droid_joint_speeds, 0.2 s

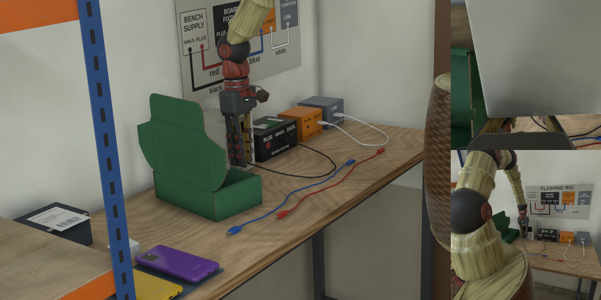R joints -30 45 31 70 0 35 7, 592 329 58, -3 -1 -100, 38 -92 0, 26. Torso joints 375. Camera -880 1121 617, 85 -43 -31, -47 -88 -7

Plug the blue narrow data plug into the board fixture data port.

[0.03, -0.25, 0.09, 0.25, 0.04, -0.10, 0.37, 0.80, 0.000]
